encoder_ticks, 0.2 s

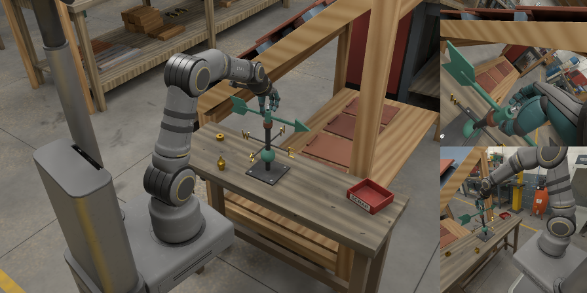R joints -10 17 5 103 -11 24 14, 547 127 1001, 1 0 -100, 99 16 1, 34, tips 13 16 104, 17 63 106, 3 62 106. Torso joints 550. Base. Camera -363 -721 1758, 51 63 -58, 74 -67 -6
1934,2239,2103,3217,1920,2318,2205,34,13,16,104,17,63,106,3,62,106,550,0,0,2048

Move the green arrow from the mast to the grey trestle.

1926,2253,2095,3229,1909,2291,2219,25,13,20,104,17,56,106,3,56,106,550,0,0,2048
